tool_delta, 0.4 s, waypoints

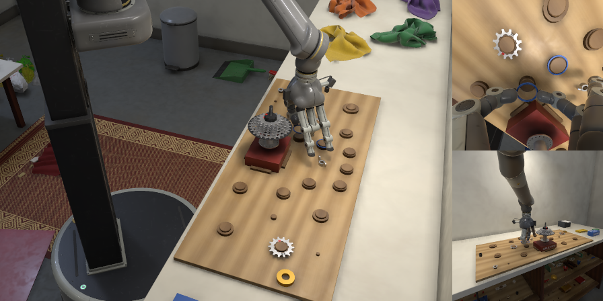R 215 872 1159, 0 100 0, 39 0 -92, 32, tips 0 -30 158, 30 115 165, 0 26 160, -30 115 165. Base. Camera 924, 0 64 77, 100 1 0

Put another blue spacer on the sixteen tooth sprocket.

R474511420500500499486t500503499i500493504m500495498r500496502 B500500500
